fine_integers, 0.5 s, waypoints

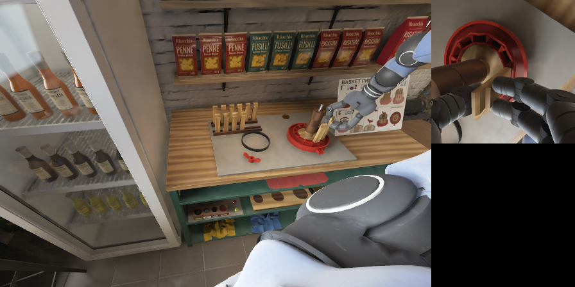R 336 -866 159, 28 1 -96, -96 -5 -28, 7, tips 0 -33 176, 15 -3 168, -15 -3 169. Base. Camera 119 -56 639, 60 -41 -68, -57 -82 0
33571,-86579,15921,-21258,20132,-2976,722,0,-3298,17647,1517,-338,16794,-1517,-315,16873,0,0,0

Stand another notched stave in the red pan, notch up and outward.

33685,-86578,12950,-21261,20087,-3139,0,0,-2452,17458,1517,-884,16476,-1517,-905,16545,0,0,0
